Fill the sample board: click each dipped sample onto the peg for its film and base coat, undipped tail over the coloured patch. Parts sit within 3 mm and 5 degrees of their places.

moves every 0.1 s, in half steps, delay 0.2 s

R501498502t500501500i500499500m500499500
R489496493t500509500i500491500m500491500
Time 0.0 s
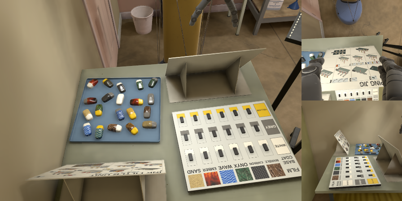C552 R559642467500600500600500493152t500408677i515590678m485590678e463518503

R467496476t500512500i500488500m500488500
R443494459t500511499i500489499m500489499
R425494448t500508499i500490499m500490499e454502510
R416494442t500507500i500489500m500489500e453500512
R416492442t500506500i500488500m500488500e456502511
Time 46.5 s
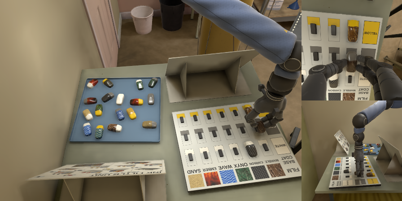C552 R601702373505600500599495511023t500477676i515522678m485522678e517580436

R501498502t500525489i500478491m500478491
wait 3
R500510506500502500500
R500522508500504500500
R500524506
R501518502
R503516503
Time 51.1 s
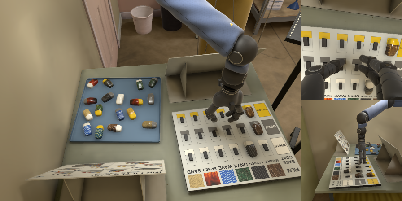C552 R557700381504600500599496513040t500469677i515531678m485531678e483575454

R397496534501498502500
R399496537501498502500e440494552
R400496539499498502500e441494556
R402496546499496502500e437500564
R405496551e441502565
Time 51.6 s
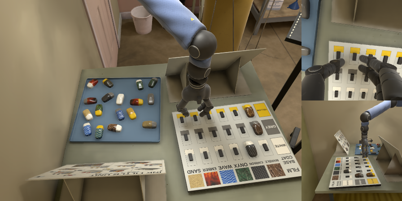C552 R531700389503600500599497516040t500469677i515531678m485531678e468574466

R408496556501498502500e440500569
R413496559e444500570
R416498566501498502500e444504574
R418496571499496502500e447504579
R423496576e445504587
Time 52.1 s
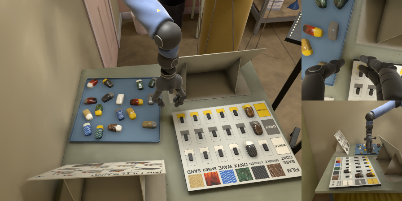C552 R506700403502600500598498518040t500469677i515531678m485531678e451574485

R426496579500498500500e451508588
R430496582502498501500e455506587
R434500588501496502500e456512594
R440498589e459512597
R444504590e466514594
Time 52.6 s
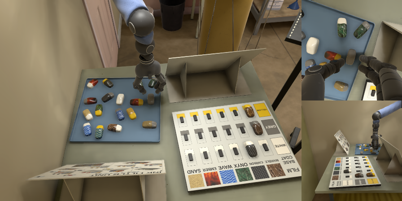C552 R485700424501600500598499521040t500469677i515531678m485531678e436575510

R454510579502498501500e474512578
R466516563502496501500
R481518540
R492518521499498502500
R500514508
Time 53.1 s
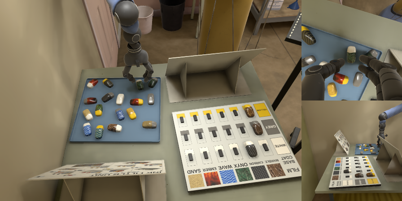C552 R472703445501600500597499523040t500469677i515531678m485531678e428578534

R501508504
hold
hold
hold
hold
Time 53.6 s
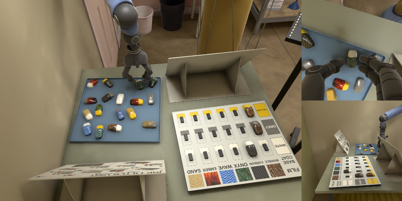C552 R471706446500600500597500524040t500469677i515531678m485531678e427579536

hold
R504496499
hold
hold
hold
R501508502
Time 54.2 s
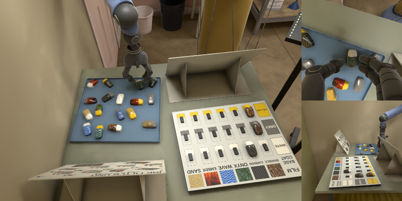C552 R471706446500600500597500524040t500469677i515531678m485531678e427579535

R502520501
R502524501
R501522502
R501516502
R501508502
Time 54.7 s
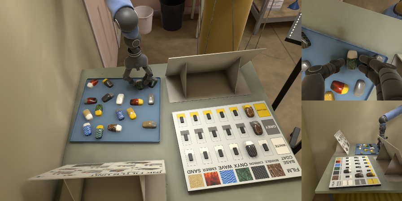C552 R471711446500600500597500524040t500469677i515531678m485531678e428579534

hold
hold
hold
Rt500505500i500494500m500495500
hold
Rt500505500m500495500
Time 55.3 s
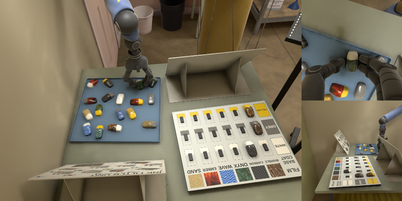C552 R471713446500600500597500524039t500469677i515531678m485531678e428580533

Rt500505500i500494500m500495500
Rt500505500i500494500m500495500
Rt500501500i500498500m500495500
Rt500506498i500495498m500496498
Rt500516494i500488496m500489496
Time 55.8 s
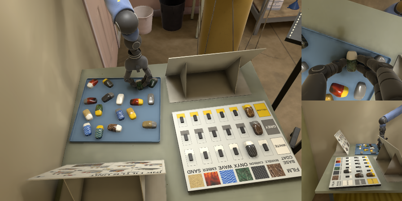C552 R471713446500600500597500524026t500475677i515524679m485524679e428580533

Rt500526489i500481493m500482493
Rt500527488i500479492m500480493
R503492503t500527488i500478491m500479492
R503486503
R501474502t500526489
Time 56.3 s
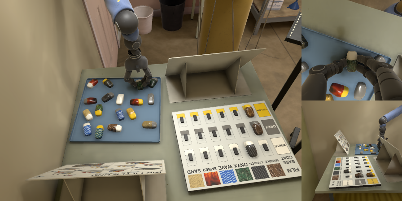C552 R471713446500600500597500524023t500477676i515523678m485523678e428580533

R501462502
R508454492500502500500
R522452473
R536460452
R549472435502502501500e524480421
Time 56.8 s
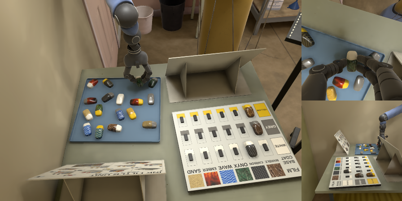C552 R472705444500600499597500523023t500478676i515523678m485523678e427579535

R560482423502504499500e532482405
R566490419e537488402
R569496421500502500500e538492407
R571494422498502499500e544492408
R573496424498502499500e547498411
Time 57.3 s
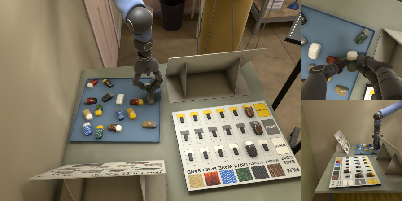C552 R486700425501600501598499521023t500478676i515523678m485523678e434575514

R574498425498504499500e553500411
R578496426
R578496428501502498500
R580496429501502498500
R581498431498502499500
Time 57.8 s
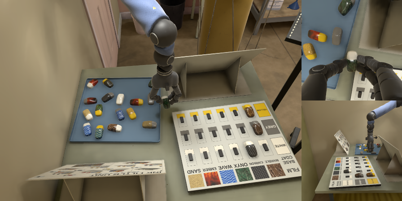C552 R506700403501600501598498519023t500478676i515523678m485523678e448573489

R581496433498502499500e563504428
R583496433498504499500e570504428
R584496434e571506430
R584498434498502499500e577508432
R584496436
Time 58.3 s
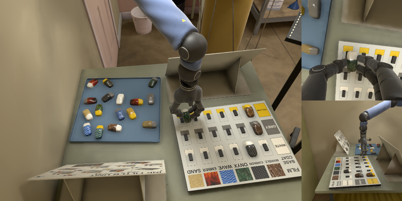C552 R528700384503600501599497516023t500478676i515523678m485523678e466574468

R586496436499502498500
R586496436499504498500
R583498438
R586498436498502499500
R584498436e599512448
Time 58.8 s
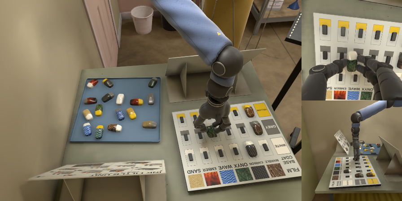C552 R551700365504600501599496514023t500478676i515523678m485523678e488576451

R578500443498502499500e596510454
R565502451498504499500
R544506468
R524504482
R510504492
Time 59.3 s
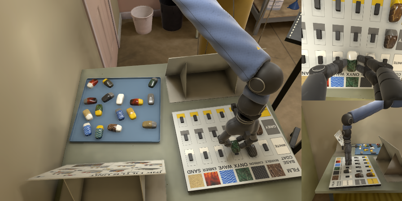C552 R571701350505600501599495511023t500478676i515523678m485523678e512579438

hold
R503500503
hold
hold
R501496502
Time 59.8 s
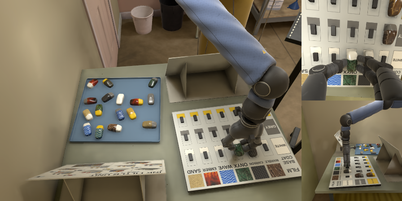C552 R573702348505600501599495511023t500478676i515523678m485523678e517580436

hold
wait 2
R499496504
hold
R501496504
hold
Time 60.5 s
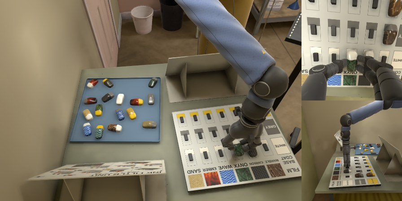C552 R572702348505600500599495511023t500478676i515523678m485523678e516580437

hold
R504510501500502500500
R502522499
R502524501
R501520502
R501516502
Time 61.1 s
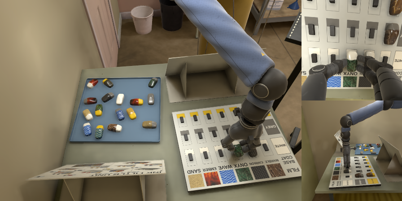C552 R572706347505600501599495510023t500478676i515523678m485523678e517583436

R503516503
R503518503
R503526503
R503532503
R503532503
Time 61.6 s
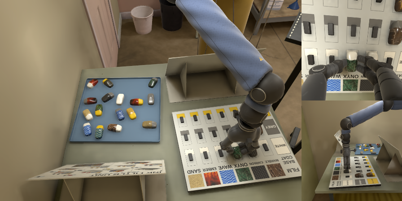C552 R572708347505600500599495510023t500478676i515523678m485523678e518584436

R503520503
R503510503
R503502503
R503496503
R503496503
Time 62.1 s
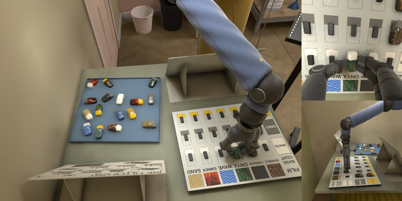C552 R572709347505600500599495510023t500478676i515523678m485523678e518585436

hold
hold
R503494503
hold
hold
R503496503t500513495i500489497m500489497
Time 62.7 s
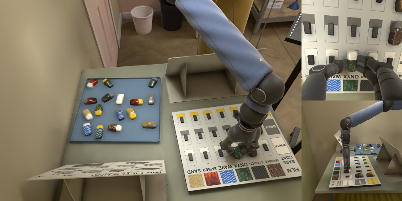C552 R572708347504600501599495511023t500478676i515523678m485523678e517584436

R503498503t500500501i500499500m500499500
Rt500499500i500501500m500501500
R503498503t500498500i500503500m500503500
R503494503t500497499i500504499m500504499
R503486503t500494500i500506500m500506500
R501468502t500493500
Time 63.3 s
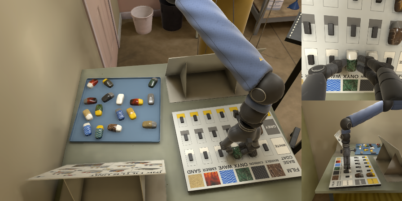C552 R572708347505600500599495511027t500475677i515525678m485525678e517584436

R497454503500498500500t500495500
R480460511500488500500t500498500e489472503
R459478520499476502500
R436488528499468502500
R418492534502464501500
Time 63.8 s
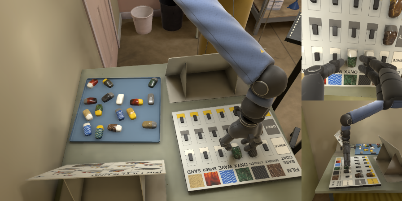C552 R571701348505600500599495514040t500468676i515530678m485530678e514579437

R408494539502464501500
R405496543499464502500
R405494543499464502500
R405496543499464502500e438482537
R403496542499464502500e442478538
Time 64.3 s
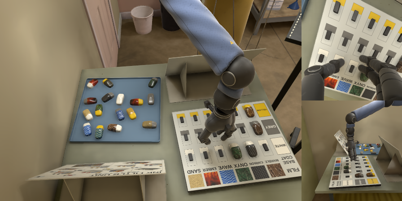C552 R548700357503600501589497545040t500468676i515530678m485530678e497573445

R405496543500466500500
R403494542500464500500
R401498543499464502500
R403496542499464502500
R405498543499464502500e446512545
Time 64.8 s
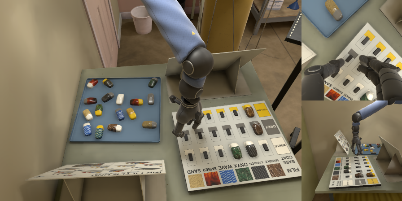C552 R522700368502600501569498573040t500468676i515530678m485530678e478568458

R404500540499464502500e445514549
R404504540499464502500
R420510536499464502500
R438512529500466500500e471514529
R462516519500472500500e480524519
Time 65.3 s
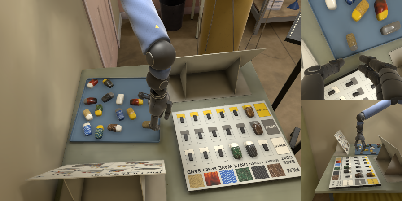C552 R495701379500600501540499592040t500468676i515530678m485530678e462567472

R480516511498480501500e489526509
R495512505499490502500e498520499
R501508502e507514491
hold
hold
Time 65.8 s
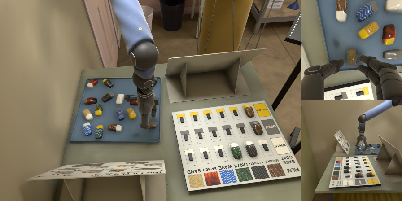C552 R485706383500600500518500598040t500468676i515530678m485530678e457571477

hold
hold
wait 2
R504496501
hold
hold
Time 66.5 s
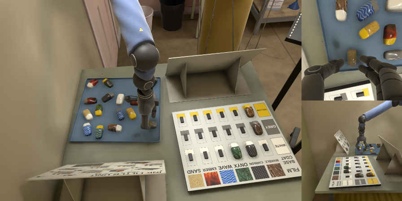C552 R485706383500600500519500598040t500468676i515530678m485530678e457571477

R503496503
hold
R501498502500498500500
R503508505500490500500
R504520507500482500500
R502524507500486500500
R501522504
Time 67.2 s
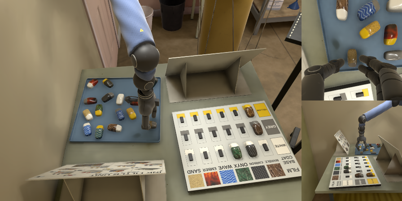C552 R485707383500600500516500599040t500468676i515530678m485530678e458572477

R501516502
R501508502
hold
R501496502
hold
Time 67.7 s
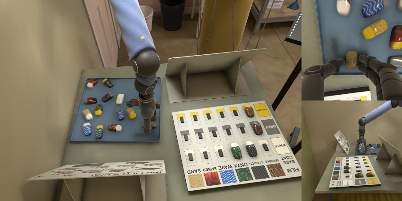C552 R485713384500600501509499600040t500468676i515530678m485530678e458574476

hold
Rt500504500i500496500m500496500
Ri500495500m500495500
Rt500504500i500495500m500495500
Rt500504500i500495500m500495500
Rt500504500i500495500m500495500
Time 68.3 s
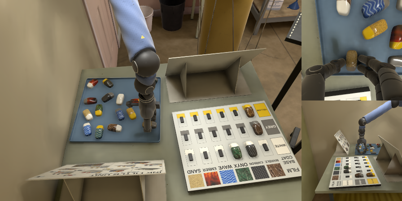C552 R485713384500600501509499600033t500471676i515527678m485527678e458574476

Rt500504500i500495500m500495500
Rt500499500i500498500m500499500
Rt500509497i500493498m500493498
Rt500519492i500486494m500486494
Rt500527489i500480492m500480492
hold
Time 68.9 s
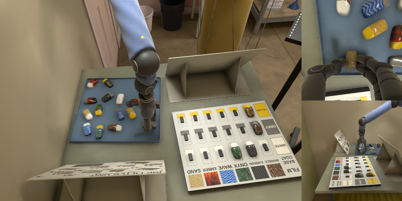C552 R485713384500600501509499600026t500474676i515522678m485523678e458574476

R501488502i500480492
R501478502m500480492
R501466502
R506456502500496500500
R516452496500476500500
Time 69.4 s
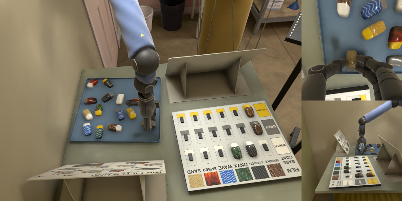C552 R485710384500600501509499600023t500476676i515521678m485521678e458574477

R528458489500456500500e520474479
R543466481502444501500e535472464
R551478479502438501500e538490461
R556486476502436501500e535512462
R556494476502438501500
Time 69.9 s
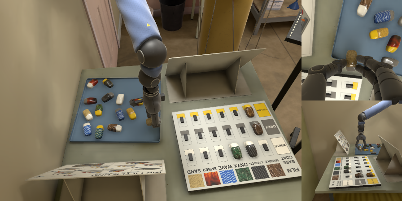C552 R492700381500600501475499597023t500476676i515521678m485521678e460566474

R561496475502438501500
R563496476502436501500
R561496475499438502500e547510459
R561496475499438502500e544516462
R561498475500436500500e548506461
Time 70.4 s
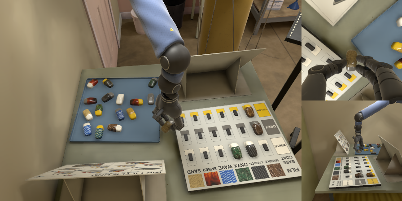C552 R507700373498600502425497566023t500476676i515521678m485521678e471565464

R558500477500436500500
R551504481499438502500e542512468
R542502483499438502500e532520475
R525504490499450502500
R513504497498464499500
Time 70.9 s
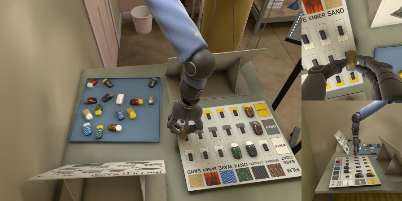C552 R522701366496600501401495512023t500476676i515521678m485521678e483566455

R506502502498482499500
R501500502500494500500
hold
hold
hold
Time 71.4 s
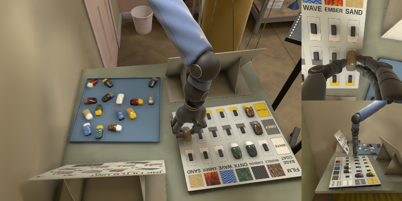C552 R524702365495600500401495489023t500476676i515521678m485521678e485566453

hold
R501496504
hold
R501496504
hold
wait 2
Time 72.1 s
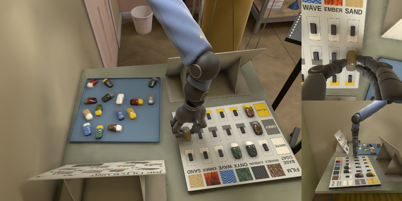C552 R524702365495600500401495489023t500476676i515521678m485521678e485566453

R501510502
R501522502500498500500
R501524502
R501518502
R501516502
R501514502
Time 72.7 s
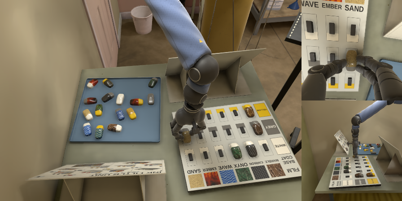C552 R524707365495600500401495488023t500476676i515521678m485521678e486569452

R501516504
R501524504
R501528504
R501528502
R499518504
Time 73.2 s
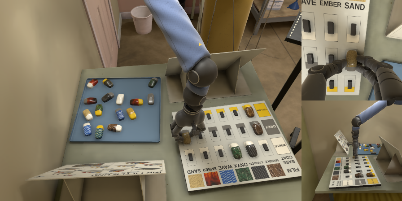C552 R524709365496600499401496488023t500477675i515522677m485522677e486571452

R499506504
R499498504
R501492504
R501492504
hold
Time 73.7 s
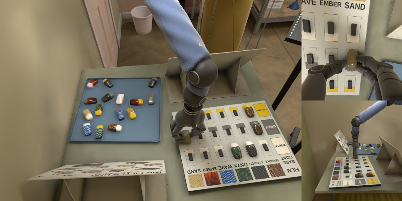C552 R524709365496600500401496488023t500477675i515522677m485522677e486571452

hold
R501496504t500513496i500490497m500490497
Rt500500499i500500499m500499500
R501498504t500499500i500501500m500501500
R501498502t500498500i500503500m500503500
R501492502t500497500i500504500m500504500
R501484502t500495500i500506500m500506500
